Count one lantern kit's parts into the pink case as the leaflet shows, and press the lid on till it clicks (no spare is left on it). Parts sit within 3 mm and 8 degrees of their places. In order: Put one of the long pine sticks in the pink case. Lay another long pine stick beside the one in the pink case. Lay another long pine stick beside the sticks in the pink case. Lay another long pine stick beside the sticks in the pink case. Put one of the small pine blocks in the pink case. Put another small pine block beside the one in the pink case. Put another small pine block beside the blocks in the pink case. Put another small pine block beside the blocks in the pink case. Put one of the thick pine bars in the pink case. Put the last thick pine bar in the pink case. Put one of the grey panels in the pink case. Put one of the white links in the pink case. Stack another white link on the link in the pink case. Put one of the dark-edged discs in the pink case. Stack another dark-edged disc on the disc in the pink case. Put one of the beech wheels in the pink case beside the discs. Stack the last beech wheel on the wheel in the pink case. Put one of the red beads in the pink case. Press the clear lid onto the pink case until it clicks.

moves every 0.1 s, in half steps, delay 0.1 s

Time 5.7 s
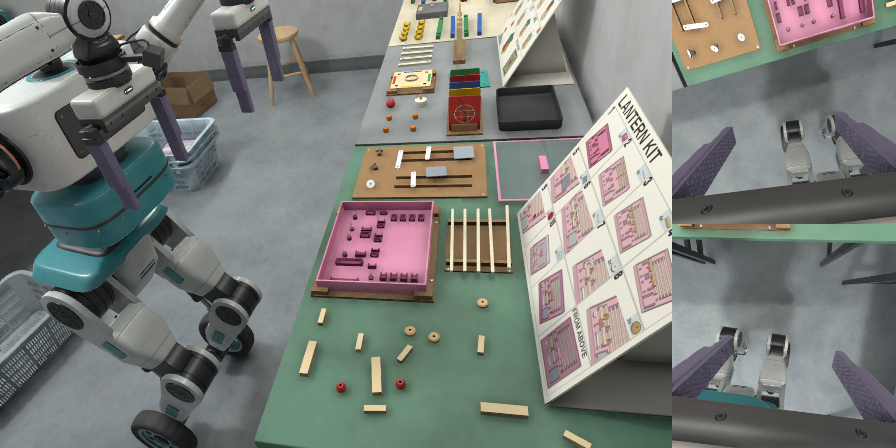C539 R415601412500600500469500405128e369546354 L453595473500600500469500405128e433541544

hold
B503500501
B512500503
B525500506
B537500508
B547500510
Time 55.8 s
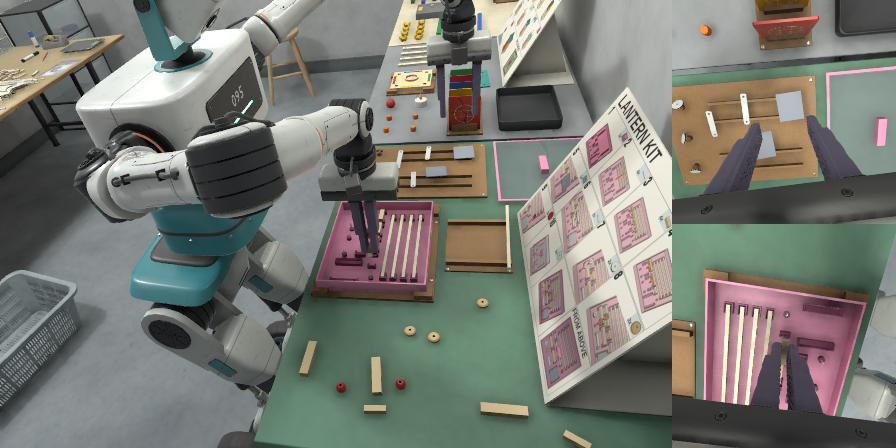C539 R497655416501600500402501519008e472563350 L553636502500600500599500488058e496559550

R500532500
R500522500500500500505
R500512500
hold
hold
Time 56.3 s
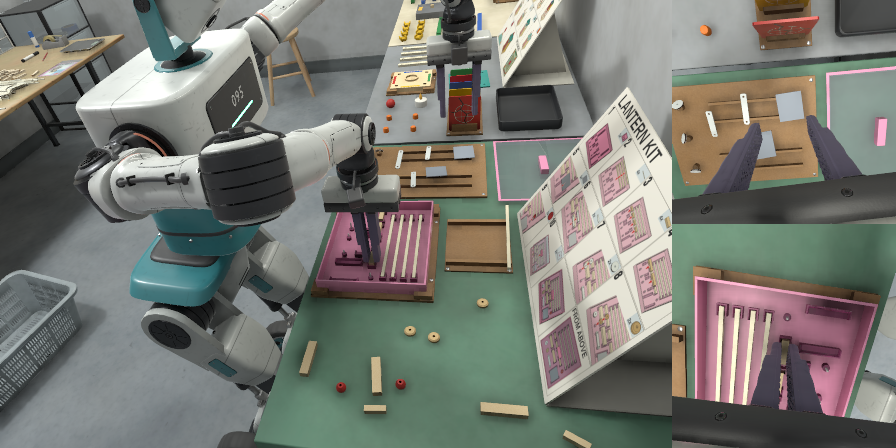C539 R497661416500600500402500519013e474566350 L553636502500600500599500488058e496559550

R500496500
R500480498e493484497
R500464490500498500512e484476489
R500460457500496500500e464480462
R499466423500494500500
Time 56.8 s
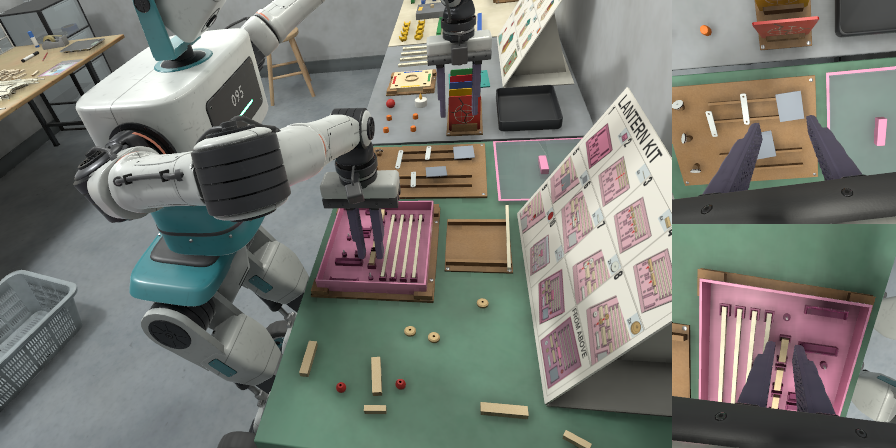C539 R497656414501600500402501518025e470563346 L553637502500600500599500488058e496559550

R497480401500492500500
R497492393500492502500
R497500391498492502500
R499500392498492500500e426516443
R497500393498492500500e425512452
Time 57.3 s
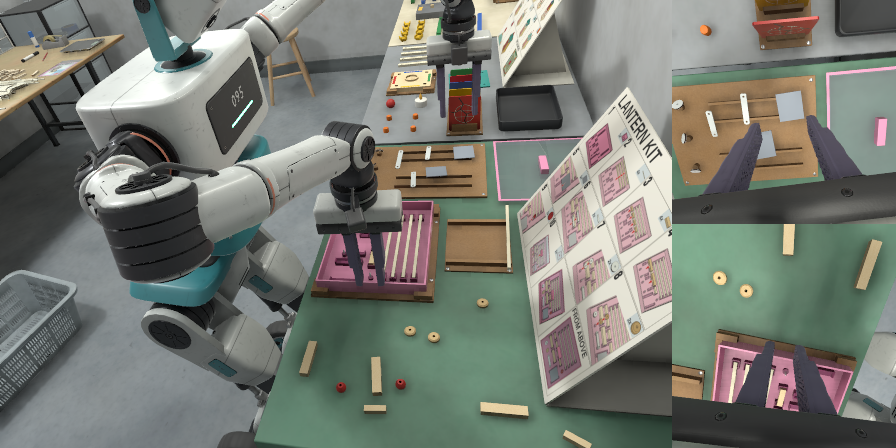C539 R496652387500600500401500510025e450566327 L553636502500600500599500488058e496559550

R499500390498492500500
R497504393498492500500
R499508400498492500500
R500514427498494500500
R499518453498496500500
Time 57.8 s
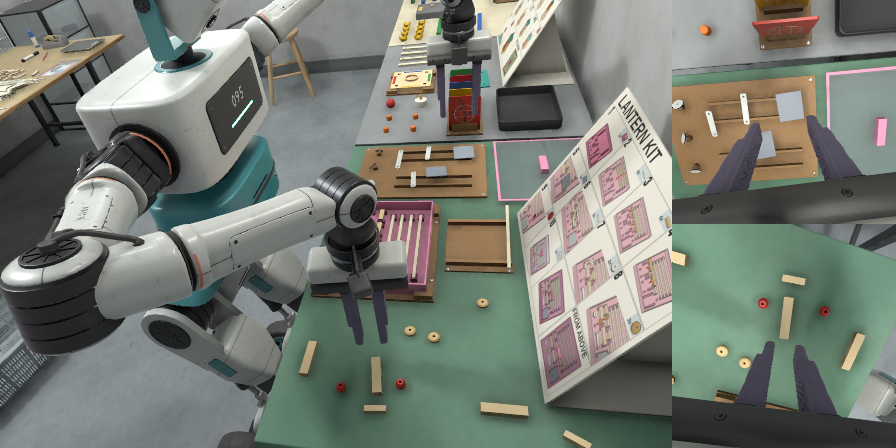C539 R496653359500600501400500503025e433573318 L553636502500600500599500488058e496559550

R500512478
hold
R500500500
hold
R500504500
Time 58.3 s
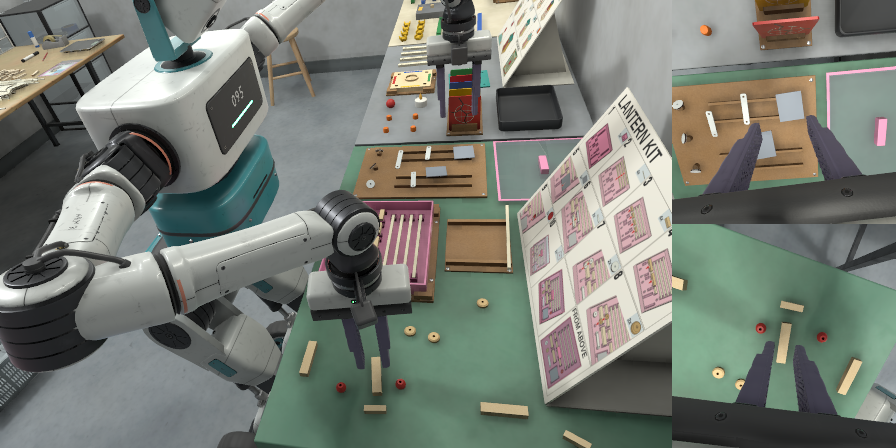C539 R496655354500600500400500502025e432574318 L553636502500600500599500488058e496559550

R500524500
R500544500
R500542500e506504501
R500530500
R500514502
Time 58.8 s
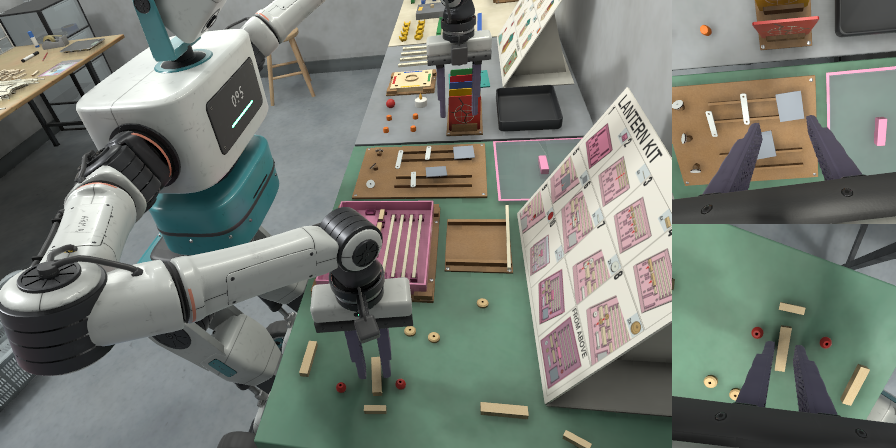C539 R496663354500600500400500502025e433575318 L553636502500600500599500488058e496559550

R500506500
hold
R500500500500498500485
hold
R500500500500500500500
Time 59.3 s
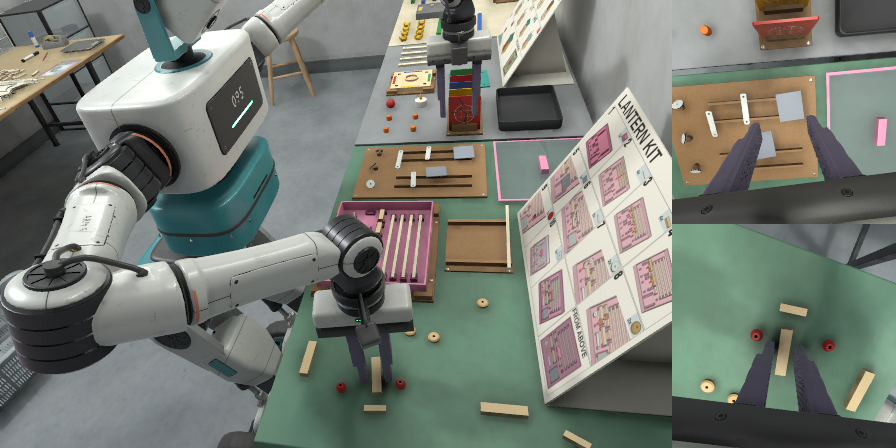C539 R496664354500600500400500501025e434575318 L553636502500600500599500488058e496559550

hold
hold
hold
R500496500
R500480500500500500497
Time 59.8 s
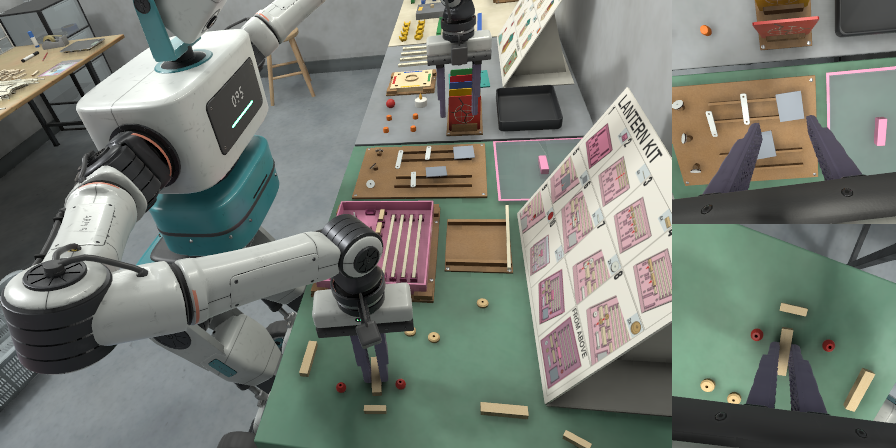C539 R496664354500600500400500501013e434575318 L553636502500600500599500488058e496559550

R499462504500500500497
R501446526500502500497
R500440551500504500497
R499458580500504500497
R499482600500506500506e559468529
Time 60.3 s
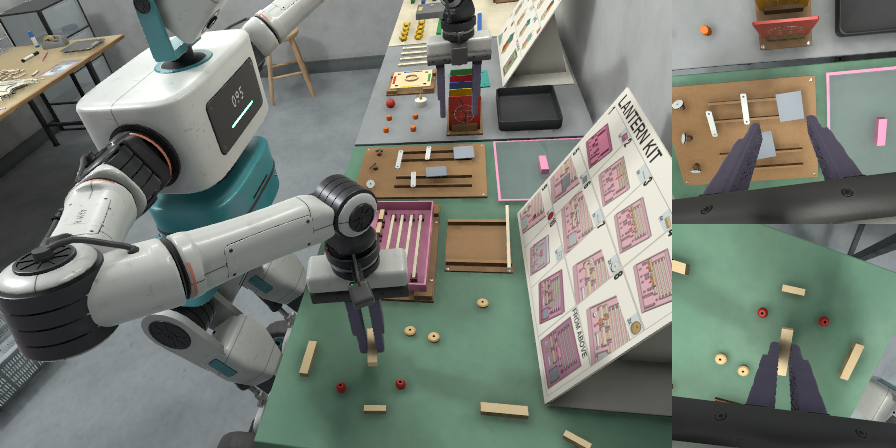C539 R496652365500600500400500504013e437570320 L553636502500600500599500488058e496559550

R501496608500506500500e571466539
R501498608502506500500
R499500608502506500500
R501500610502504500500
R501502610502504502500
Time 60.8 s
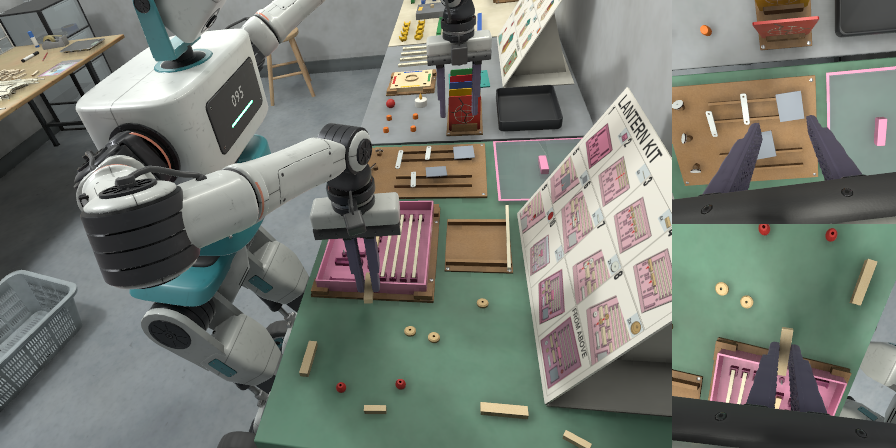C539 R496651394500600499400500509013e457563334 L553636502500600501599500488058e496559550

R501500608502506500500e567480570
R501500608502506500500e562480577
R499500608502506500500
R499500608502506500500
R501500608502504500500
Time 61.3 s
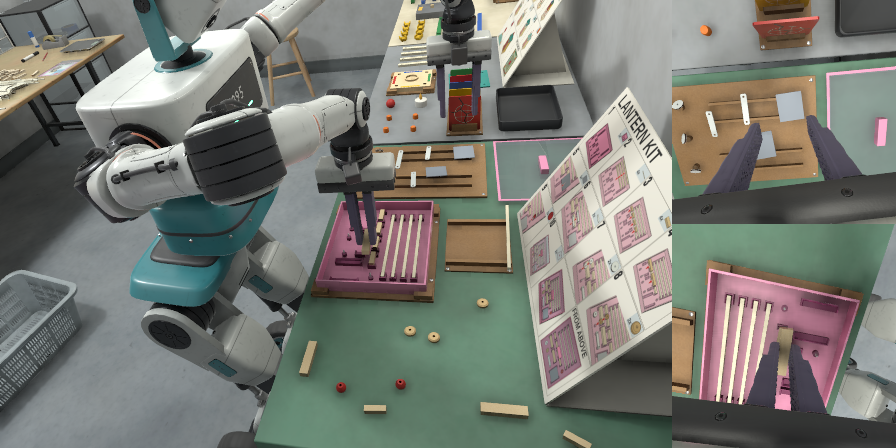C539 R496651424500600499401500515013e475560356 L553636502500600501599500488058e496559550

R501504606502504500500
R501508598502506500500
R500514573
R501516547502502498500
R500512520e504500520
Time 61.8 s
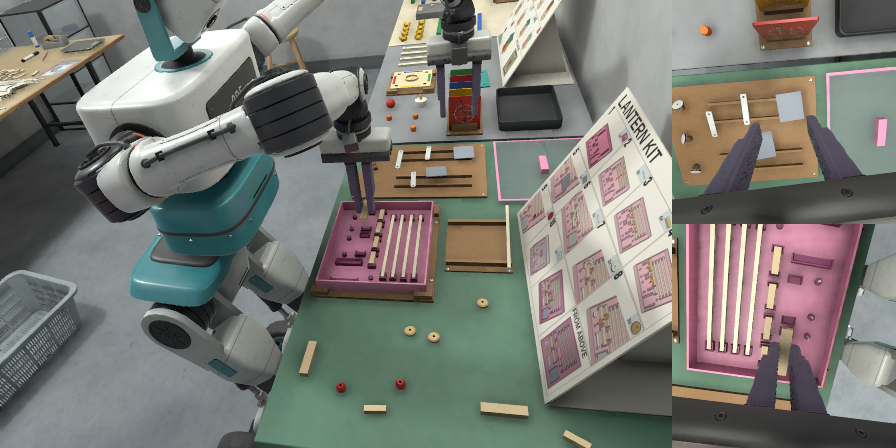C539 R496654446500600499402500518013e484562377 L553636502500600500599500488058e496559550

Re499494506
R500500500
hold
R500504500
R500516500
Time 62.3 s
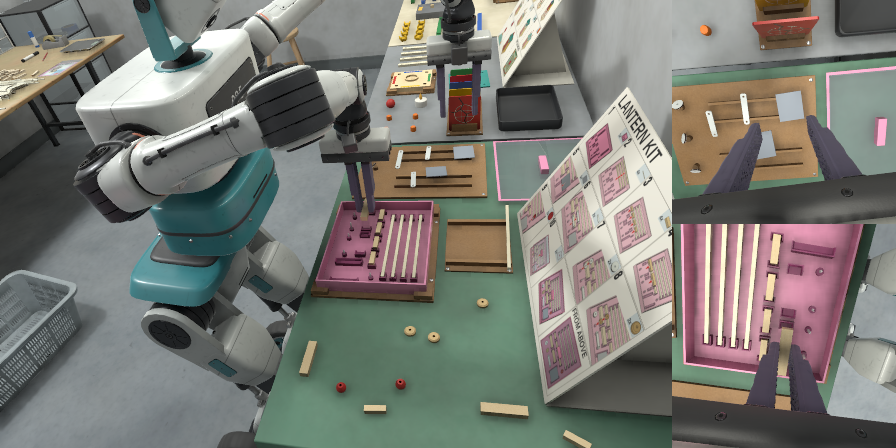C539 R496655447500600500402501519013e484562377 L553636502500600500599500488058e496559550

R500530500
R502530500
R500522498500500500510
R500512498500500500505
hold
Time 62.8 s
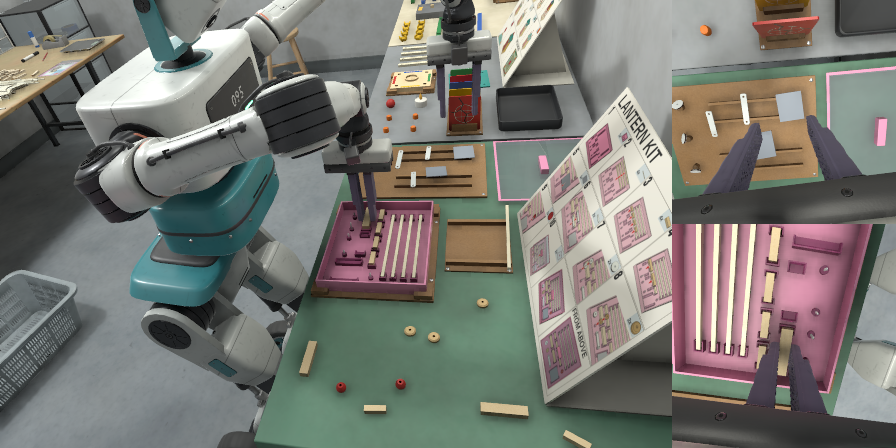C539 R496661447500600500402500519013e485565378 L553636502500600500599500488058e496559550

hold
hold
hold
R500496500
R500480498
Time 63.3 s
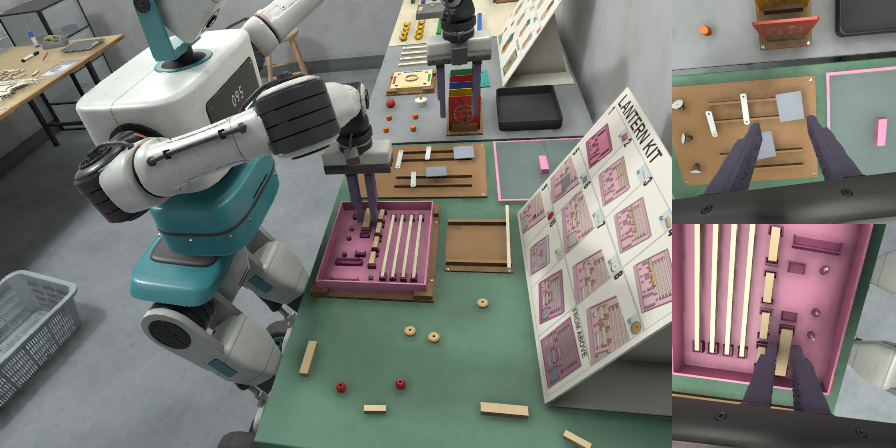C539 R496661447500600500402500519018e485565378 L553636502500600500599500488058e496559550

R496464491500500500507
R486460460
R475466425
R469480404
R467494396
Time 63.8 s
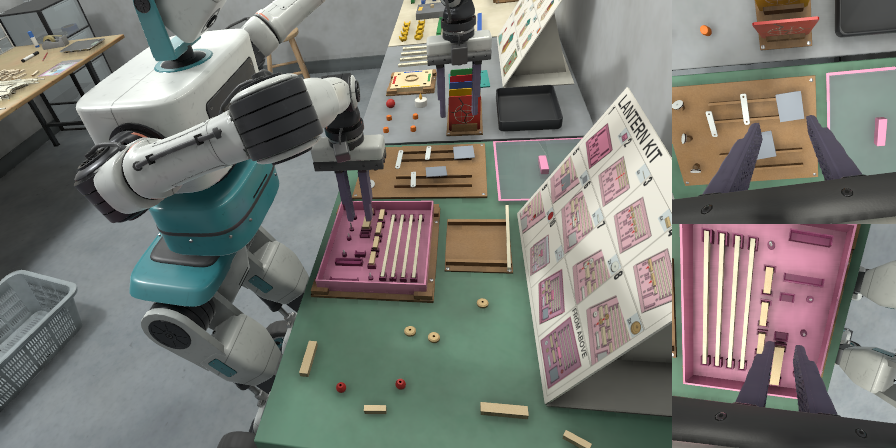C539 R491652433501600500402501519025e478559363 L553636502500600500599500488058e496559550

R465500395e444492403
R465500395e437498406
R463500395e427504406
R465502395498502502500e417508408
R467500394
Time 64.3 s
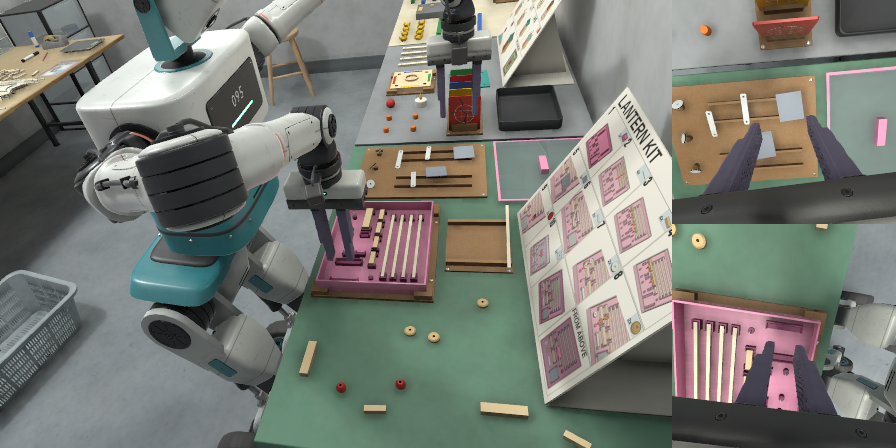C539 R481652402500600501402500519025e459560337 L553636502500600500599500488058e496559550

R465500395
R465502393498500500500
R465502393
R465504397
R467508405
